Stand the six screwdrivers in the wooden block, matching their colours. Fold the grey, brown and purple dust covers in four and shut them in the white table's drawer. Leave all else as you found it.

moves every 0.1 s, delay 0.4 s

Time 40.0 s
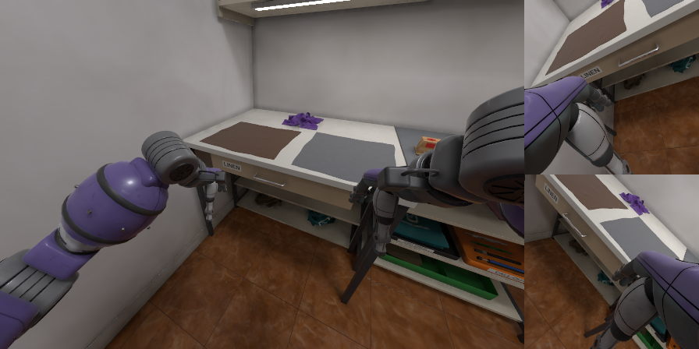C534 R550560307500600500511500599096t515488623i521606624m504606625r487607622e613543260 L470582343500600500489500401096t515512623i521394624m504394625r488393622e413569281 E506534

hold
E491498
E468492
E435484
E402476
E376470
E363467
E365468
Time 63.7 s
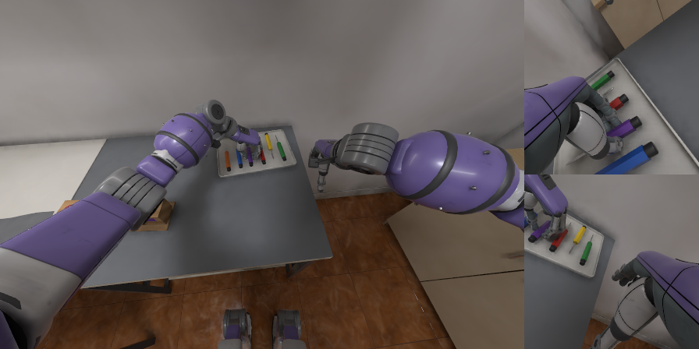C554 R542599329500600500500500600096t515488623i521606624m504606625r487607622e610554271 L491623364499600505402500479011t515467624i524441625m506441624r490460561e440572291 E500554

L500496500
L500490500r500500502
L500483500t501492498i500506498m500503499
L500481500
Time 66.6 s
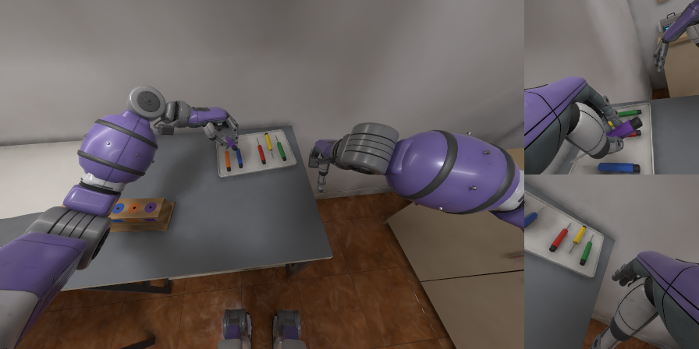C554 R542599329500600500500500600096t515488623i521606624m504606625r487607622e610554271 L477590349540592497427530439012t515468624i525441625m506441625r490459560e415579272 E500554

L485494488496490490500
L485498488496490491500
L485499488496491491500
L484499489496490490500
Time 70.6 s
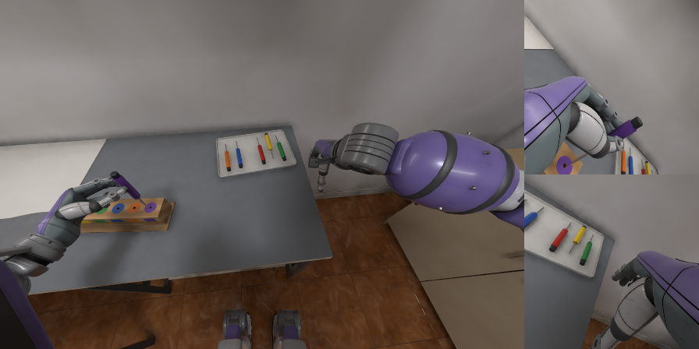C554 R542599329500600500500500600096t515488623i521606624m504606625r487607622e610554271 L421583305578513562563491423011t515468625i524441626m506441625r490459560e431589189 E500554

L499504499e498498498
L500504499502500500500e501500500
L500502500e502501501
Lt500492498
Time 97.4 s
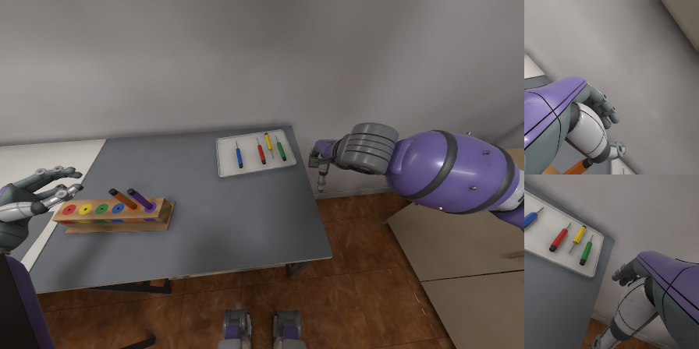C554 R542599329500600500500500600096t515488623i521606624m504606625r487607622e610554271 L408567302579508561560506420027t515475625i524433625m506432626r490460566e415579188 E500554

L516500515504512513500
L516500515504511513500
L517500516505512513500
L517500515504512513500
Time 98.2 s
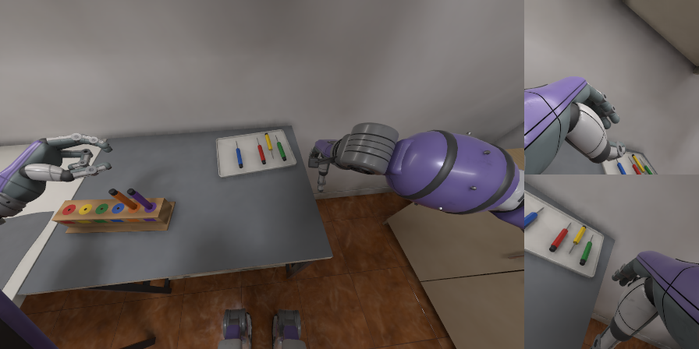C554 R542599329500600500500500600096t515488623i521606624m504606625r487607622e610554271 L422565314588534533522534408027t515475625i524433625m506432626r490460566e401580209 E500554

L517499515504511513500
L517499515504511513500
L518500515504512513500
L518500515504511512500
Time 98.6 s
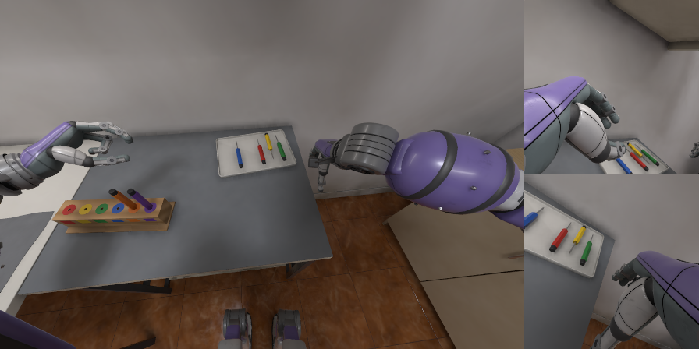C554 R542599329500600500500500600096t515488623i521606624m504606625r487607622e610554271 L430566320584550521497542409027t515475625i524433625m506432626r490460566e394576220 E500554

L518499515505511513500
L518499514505511513500
L518500515505511513500
L518500515505512513500
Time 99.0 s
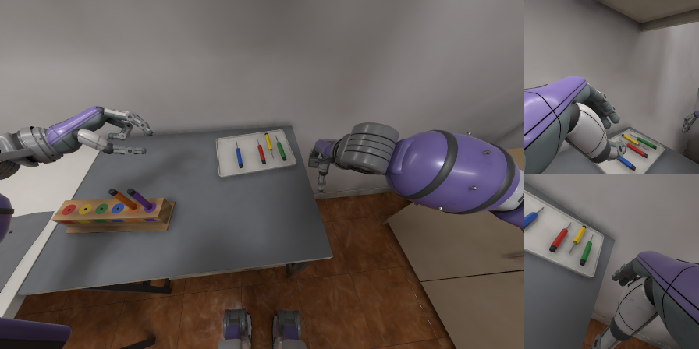C554 R542599328500600500500500600096t515488623i521606624m504606625r487607622e610554271 L437566326575565510473544415027t515475625i524433625m506432626r490460566e389569234 E500554

L518499514504512513500
L518499514504511513500
L519500515505511513500
L520504516505512513500
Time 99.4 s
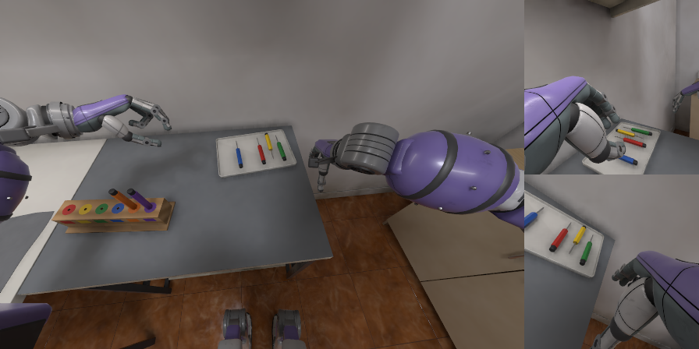C554 R542599328500600500500500600096t515488623i521606624m504606625r487607622e610554271 L445567333562578503450543425027t515475625i524433625m506432626r490460566e389565248 E500554

L523513518505512513500
L526522519505511513500
L528529521505511513500
L528532522505511512500
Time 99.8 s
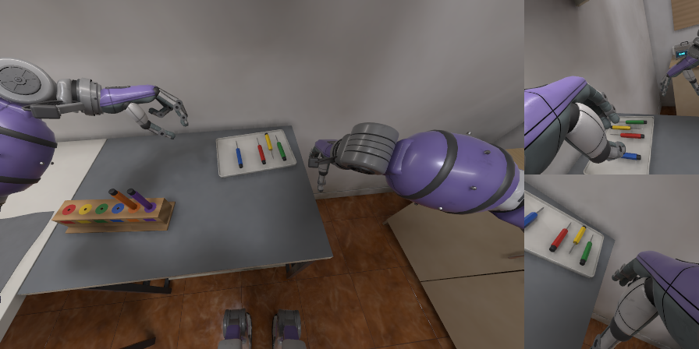C554 R542599329500600500500500600096t515488623i521606624m504606625r487607622e610554271 L452567339545589498429535438027t515475625i524433625m506432626r490460566e394562264 E500554

L530535523505512513500
L529534522505511513500
L530535522505511513500
L528536521505511512500
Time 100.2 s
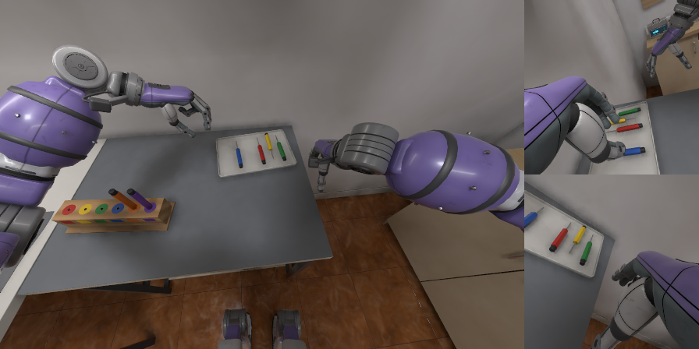C554 R542599329500600500500500600096t515488623i521606624m504606625r487607622e610554271 L463578348527596499414523454028t515475625i524433625m506432626r490460566e406564278 E500554

L523540517504509510500
L516542512503506507500
L507541506
L501535501501500501500
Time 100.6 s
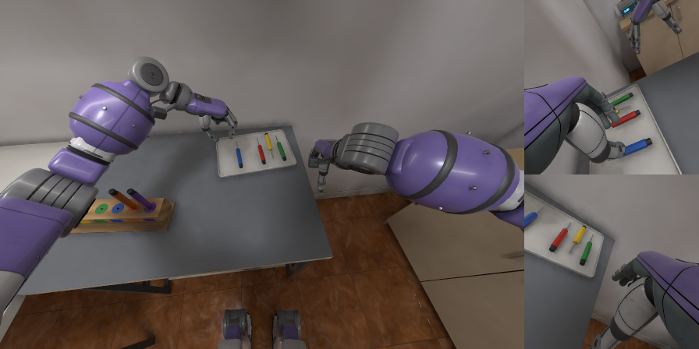C554 R542599328500600500500500600096t515488623i521606624m504606625r487607622e610554271 L475594357508600502404508472028t515475625i524433625m506432626r490460566e421564289 E500554

L500527499
L500518500
L500508500
L500502500
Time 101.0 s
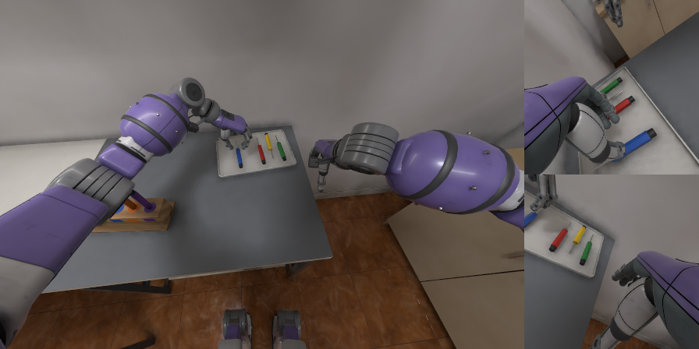C554 R541599328500600500500500600096t515488623i521606624m504606625r487607622e610554271 L480612362499600505402500480028t515475625i524433625m506432626r490460566e428568290 E500554

hold
hold
Lt500498500i500499501m500501500
L500502500t500494499i500501500m500503499r500500499
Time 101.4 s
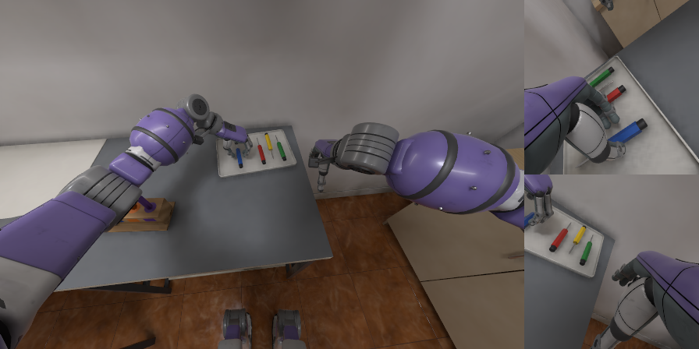C554 R542599328500600500500500600096t515488623i521606624m504606625r487607622e610554271 L480618362499600505402500479028t515475625i524433625m506432626r490460566e430569290 E500554

L500503500t500499500i500499500m500501500r500499500
L500505500i500501500r500500501
L500506500t500502500i500501500r500500501
L500506499
L500505499
L500505500
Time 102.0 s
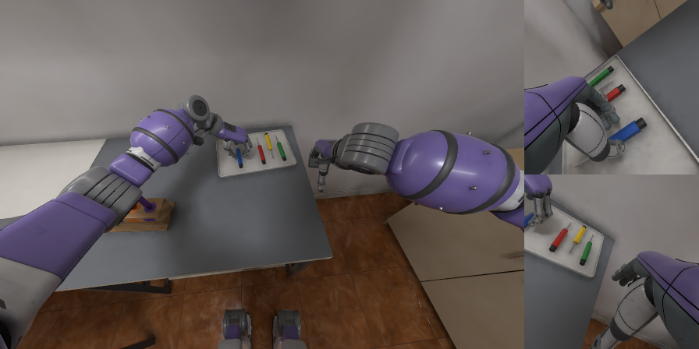C554 R542599328500600500500500600096t515488623i521606624m504606625r487607622e610554271 L480619362499600505402500479024t515472624i524432625m506434625r490459566e430569290 E500554

L500505500
L500503500
L500502500
hold
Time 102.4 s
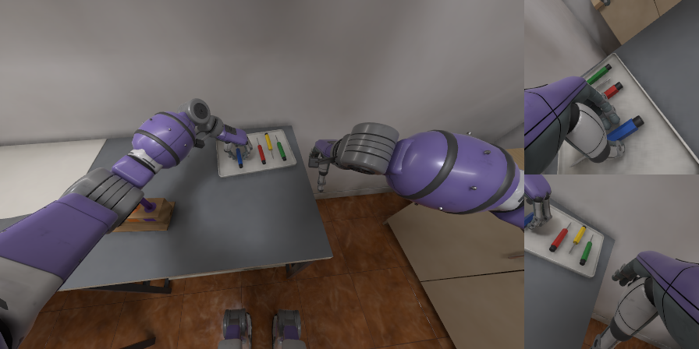C554 R542599328500600500500500600096t515488623i521606624m504606625r487607622e610554271 L480621362499600505402500479025t515473624i524433625m506433626r490460567e430570289 E500554

L500501500
hold
hold
Lt500499500i500501500m500502500
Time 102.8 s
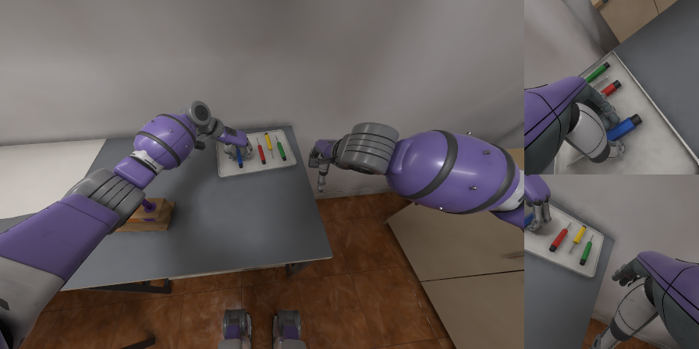C554 R542599328500600500500500600096t515488623i521606624m504606625r487607622e610554271 L481623362499600505402500479025t515473624i524433625m506433626r490460567e431571289 E500554

Lt500496500i500505500m500506500
hold
Lt500496500i500505500m500506500
Lt500497500i500505500m500506499
Lt500501500i500505500m500501499
Lt500498499i500501499m500502499r500500499
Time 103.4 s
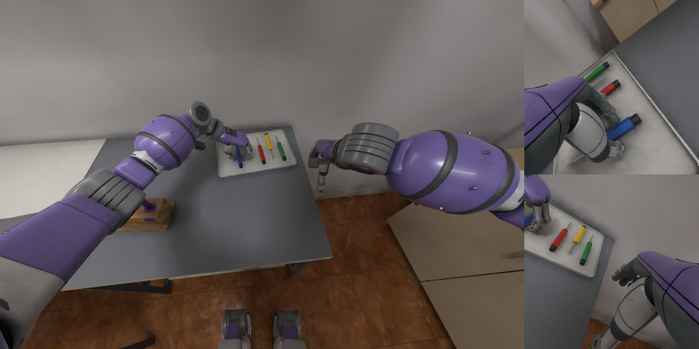C554 R542599328500600500500500600096t515488623i521606624m504606625r487607622e610554271 L481623362499600505402500479020t515471624i524436625m506437626r490460567e431571289 E500554

Lt501490497i499502498m500504498r500500498
Lt502483495i499505498m499507497r500500497
Lt502482495i499507498m499508497r500500497
Lr500500497
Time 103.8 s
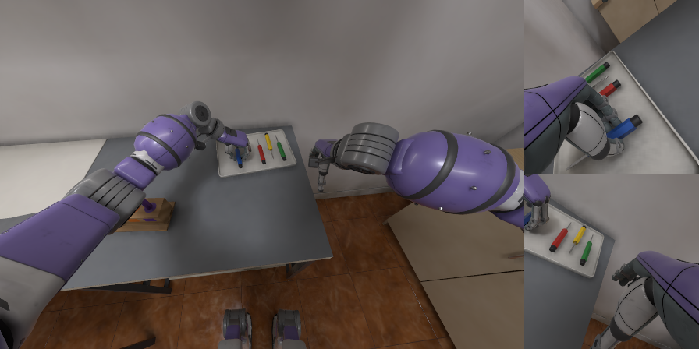C554 R542599328500600500500500600096t515488623i521606624m504606625r487607622e610554271 L481623362499600505402500479016t515471625i524441626m506440625r490460567e431571289 E500554

Lt501485495i498508497m500509496r500500497
Lr500500497
Lr500500497
hold
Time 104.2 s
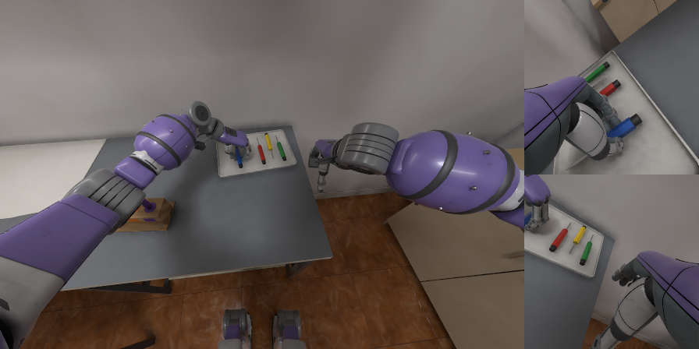C554 R542599328500600500500500600096t515488623i521606624m504606625r487607622e610554271 L481623362499600505402500479012t516468624i524440625m506441625r490460563e431571289 E500554

Lr500499497
hold
L500499500
L500490500r500499499
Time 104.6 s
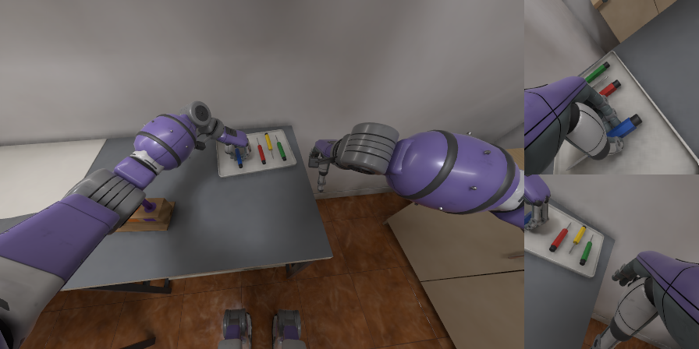C554 R542599328500600500500500600096t515488623i521606624m504606625r487607622e610554271 L481623362499600505402500479012t515468624i523440625m507442625r490460559e431571289 E500554

L500477501
L500464500e490487505
L499457499499500499500r500499499e488484505
L492455496498497496500
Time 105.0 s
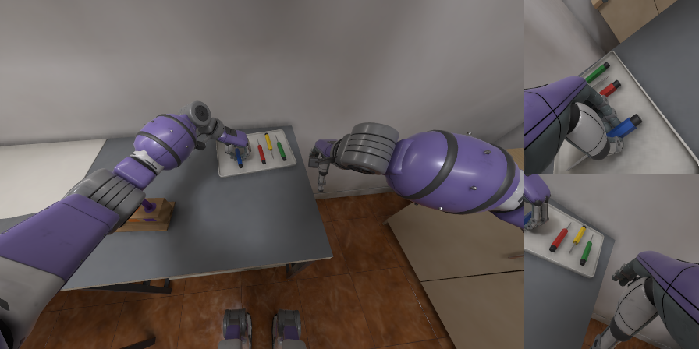C554 R542599328500600500500500600096t515488623i521606624m504606625r487607622e610554271 L481621362499600505402500479012t515468624i523441625m507442625r490458557e430570289 E500554

L485461491497494493500
L479466487497491490500
L477469485496490488500
L476473485495490488500
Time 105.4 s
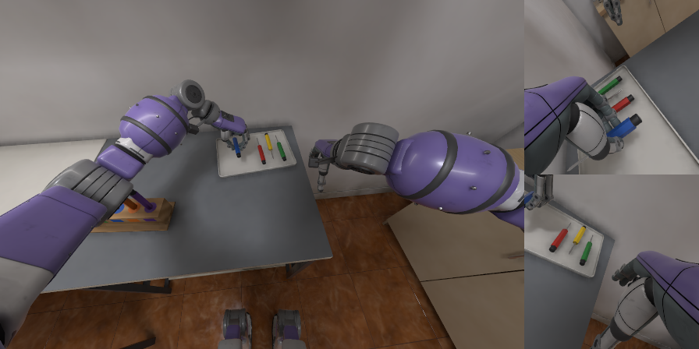C554 R541599329500600500500500600096t515488623i521606624m504606625r487607622e610554271 L479604361501600504403502477012t515468624i523441625m507442625r490457556e424565290 E500554

L476474485495490488500
L477474485496489488500t500485495i500507498
L476474485496489489500
L476474485495490489500
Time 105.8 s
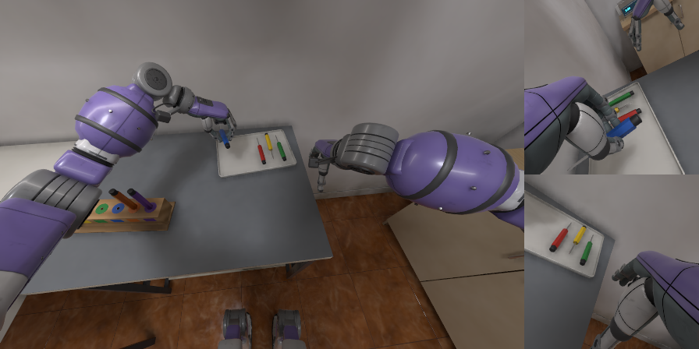C554 R542599329500600500500500600096t515488623i521606624m504606625r487607622e611554271 L470590355517599500408516463012t515468624i523441625m507442625r490457556e413565283 E500554

L476474484495490488500
L477474484496490488500
L477474485496490488500
L476476485496490488500
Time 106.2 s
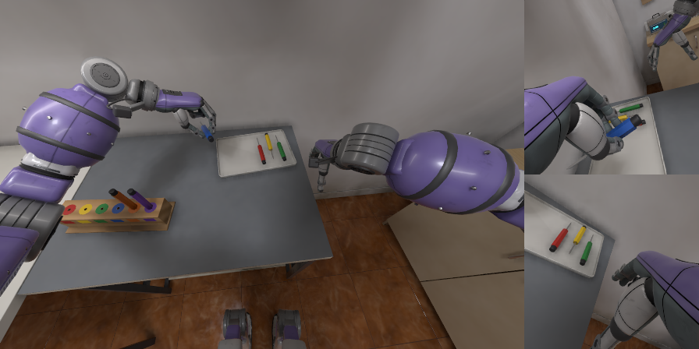C554 R542599329500600500500500600096t515488623i521606624m504606625r487607622e610554271 L460578348534594498420528447012t515468624i524441625m507442625r490457556e402565273 E500554

L477480485495490488500e481493471
L478487485495489488500e483495469
L480494486496489488500
L482499487496490489500
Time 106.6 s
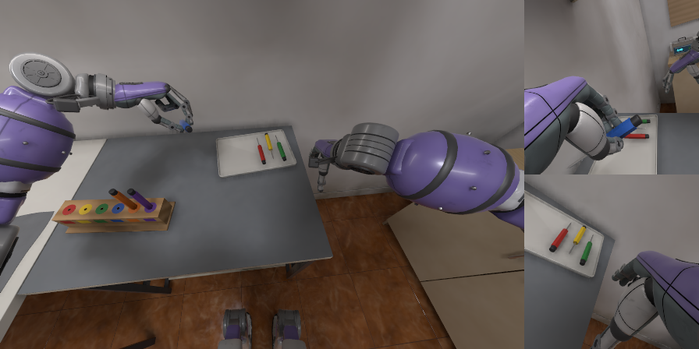C554 R542599329500600500500500600096t515488623i521606624m504606625r487607622e610554271 L451566341551586500435538434012t515468624i524441625m507442625r490457556e393564261 E500554

L481499487496490488500
L481500487496490488500
L481501486495490488500
L481501486495490488500
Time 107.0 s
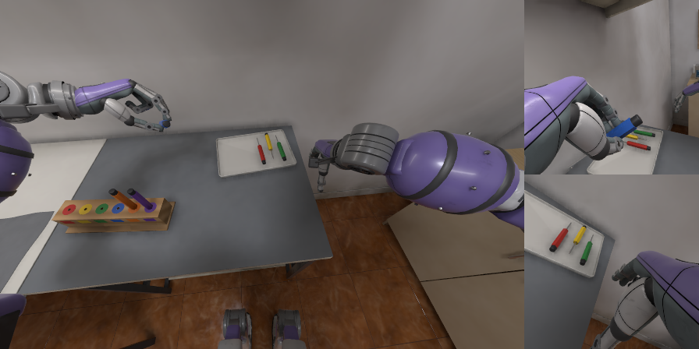C554 R542599329500600500500500600096t515488623i521606624m504606625r487607622e610554271 L442562335565576504455543422012t515468624i524441625m507442625r490457556e388563248 E500554

L482500487496490488500
L482500487496490489500
L481501486496489489500
L481501486496489488500
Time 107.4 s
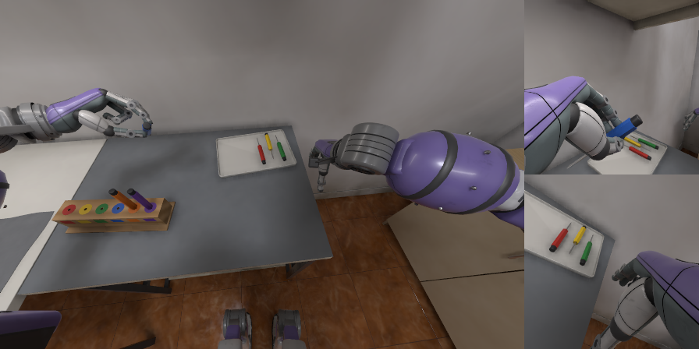C554 R542599329500600500500500600096t515488623i521606624m504606625r487607622e610554271 L434561329577563511476544414012t515468624i524441625m507442625r490457556e387567234 E500554

L482500486496490488500
L483500486496490488500
L482500487495490489500
L482500486495490489500t502485495m499509496e509503477
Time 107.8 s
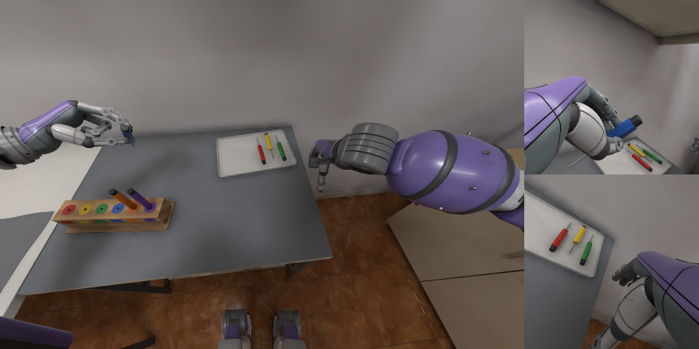C554 R542599329500600500500500600096t515488623i521606624m504606625r487607622e610554271 L426561324584549521499541409012t515468624i524441625m507442625r490457556e391572222 E500554

L482500486496490488500e510504476
L483500486496490488500
L483500487496490488500
L483500486496489488500
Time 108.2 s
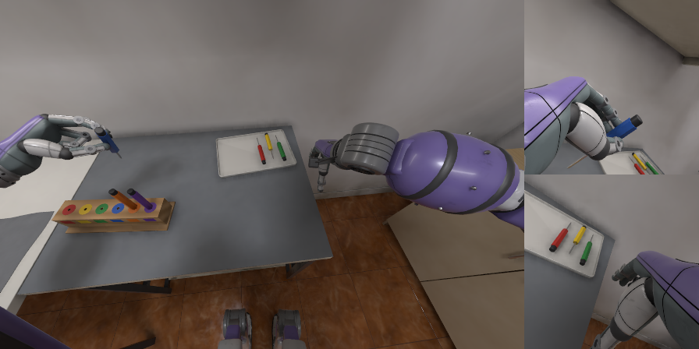C554 R542599329500600500500500600096t515488623i521606624m504606625r487607622e610554271 L418560318588536532520534408012t515468624i524441625m507442625r490457556e396575212 E500554

L483501486496489488500
L483500486496490489500
L483500486496490489500
L483502486496490488500
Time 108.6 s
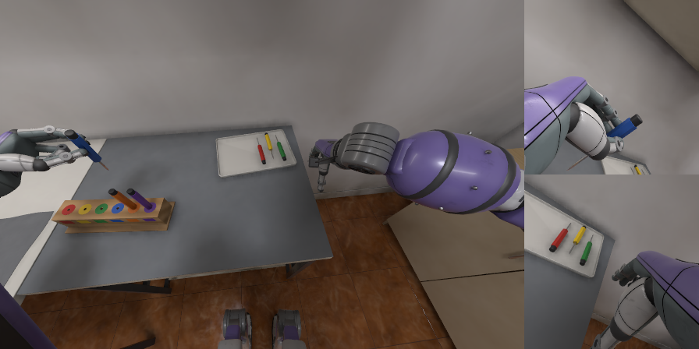C554 R542599328500600500500500600096t515488623i521606624m504606625r487607622e611554271 L410560312587522545540522411012t515468624i524441625m507442625r490457556e401576202 E500554

L483507487496490488500
L488522491497493492500
L495538495499496496500
L499543499e520517504
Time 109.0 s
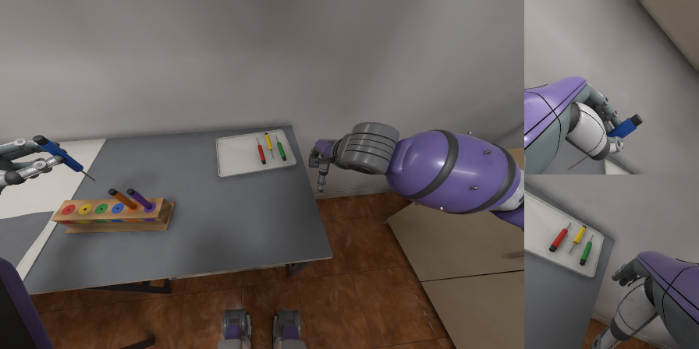C554 R542599328500600500500500600096t515488623i521606624m504606625r487607622e610554271 L402559306582511557556509418012t516468624i524441625m507442625r490457556e407576193 E500554

L500538500
L500529500
L500522500
L500511500
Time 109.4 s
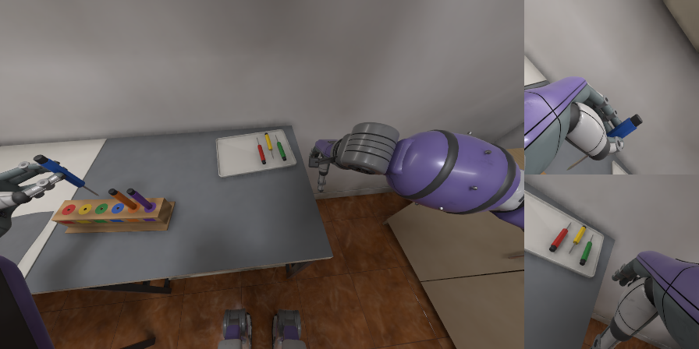C554 R542599328500600500500500600096t515488623i521606624m504606625r487607622e610554271 L399573304578505563563502422012t516468624i524441625m507442625r490457556e415582191 E500554

L500504500
hold
hold
L500500500
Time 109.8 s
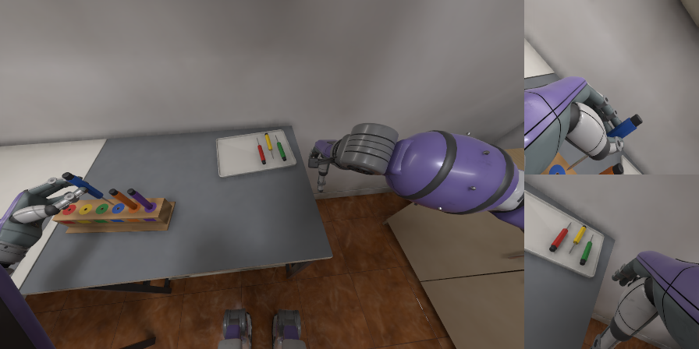C554 R542599329500600500500500600096t515488623i521606624m504606625r487607622e610554271 L399583304578505563563502422012t516468624i524441625m507442625r490457556e419586194 E500554

L500501500
L500503500
L500504500
L500504500
L499504499
L499504499
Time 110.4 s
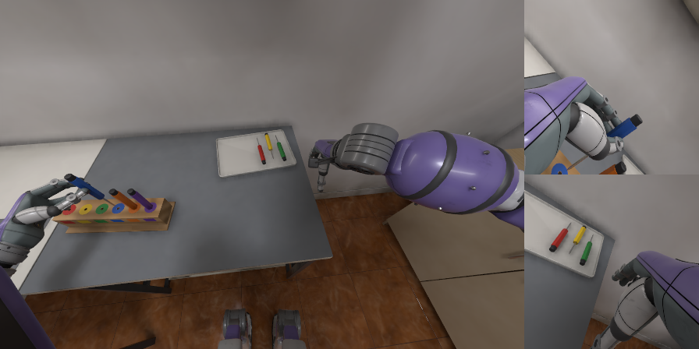C554 R542599329500600500500500600096t515488623i521606624m504606625r487607622e610554271 L399583304578506562562502422012t516468624i524441625m507442625r490457556e419586194 E500554

L500504500
L500504500501500501500
L500505500
L500505500500500500500
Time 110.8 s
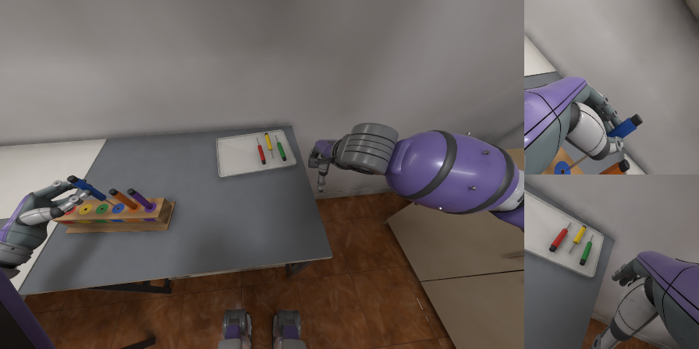C554 R542599329500600500500500600096t515488623i521606624m504606625r487607622e610554271 L399585304578506562562502422012t516468624i524441625m507442625r490457556e419586194 E500554

L500506500
L500506500
L500506500
L500505500
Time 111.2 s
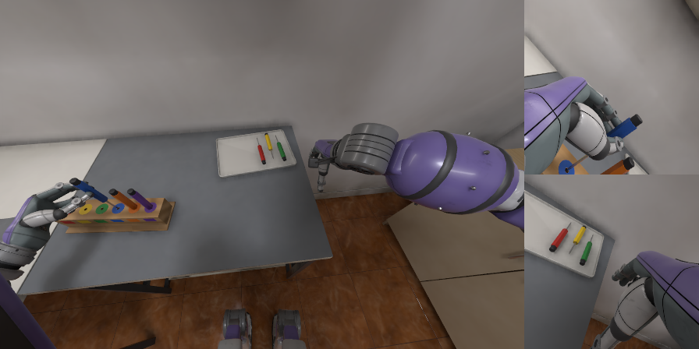C554 R542599329500600500500500600096t515488623i521606624m504606625r487607622e610554271 L399587304578506562562503422012t516468624i524441625m507442625r490457556e421587195 E500554

L500505500
L500506500
L500506500
L500506500
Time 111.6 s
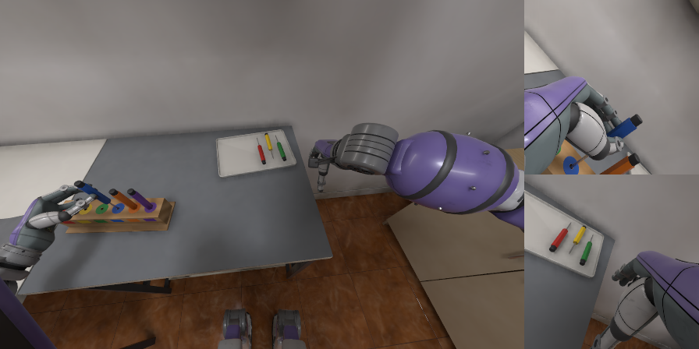C554 R542599329500600500500500600096t515488623i521606624m504606625r487607622e610554271 L399590304578506562562503422012t516468624i524441625m507442625r490457556e421588196 E500554

L500506500
L500506500
L500505500
L500505500
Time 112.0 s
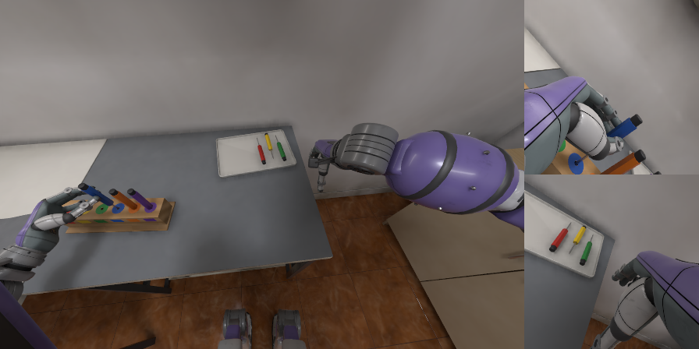C554 R542599329500600500500500600096t515488623i521606624m504606625r487607622e610554271 L399592304578506562562503422012t516468624i524441625m507442625r490457556e422589197 E500554

L500506500
L500506500
L500506500
L500506500
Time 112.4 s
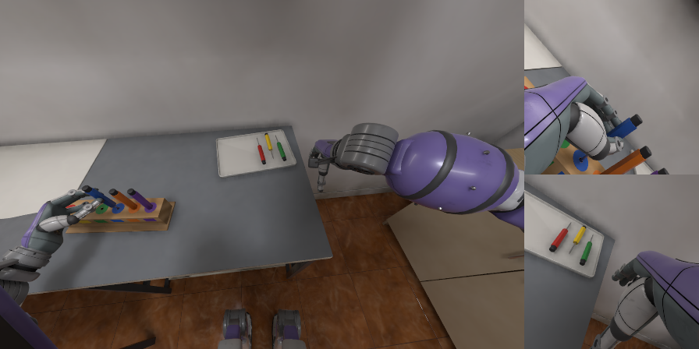C554 R542599329500600500500500600096t515488623i521606624m504606625r487607622e610554271 L399595304578506562562503422012t516468624i524441625m507442625r490457556e423590198 E500554

L500506500
L500505500
L500503500
hold
